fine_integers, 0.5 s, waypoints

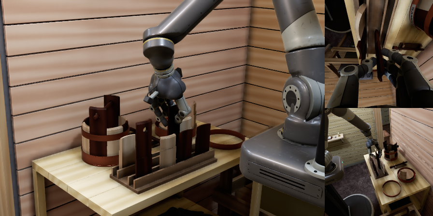R 499 17 170, 11 -40 -91, 99 4 10, 4, tips 0 -17 176, 30 13 178, 0 10 178, -30 15 178. Base. Camera -373 1008 630, 65 -69 -31, -73 -69 2
49871,1739,17001,19335,19656,-3061,365,0,-1650,17584,3034,1344,17836,0,1044,17783,-3034,1521,17809,0,0,0

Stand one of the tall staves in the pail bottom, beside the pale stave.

49864,1680,19189,19286,19695,-3049,0,0,1236,16059,3034,-339,17141,0,-379,17161,-3034,-92,17199,13,0,0
